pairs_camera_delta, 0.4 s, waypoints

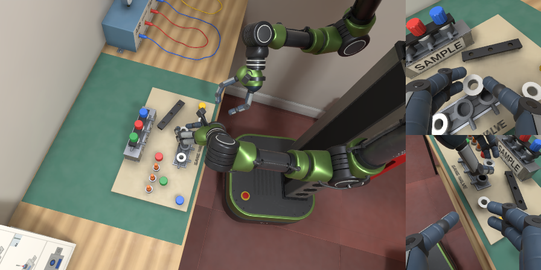R 76 -99 918, -63 70 34, -74 -67 -1, 38, tips 0 -28 146, 12 27 146, -12 27 146. L -58 -17 894, -68 -13 72, 68 -46 56, 24, tips 0 22 146, 12 -18 146, -12 -21 147. Camera 880, 11 -42 -90

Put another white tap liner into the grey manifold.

R: position x=+0 y=+0 z=+0 grip=+1 thumb thumb_x=+0 thumb_y=+0 thumb_z=-1 index index_x=+0 index_y=+0 index_z=+0 middle middle_x=+0 middle_y=+0 middle_z=+0 | L: position x=+17 y=-3 z=+8 rotation rx=-0.6 ry=+2.0 rz=+4.2 grip=-15 thumb thumb_x=+0 thumb_y=-3 thumb_z=+0 index index_x=+0 index_y=+0 index_z=+0 middle middle_x=+0 middle_y=+4 middle_z=-1
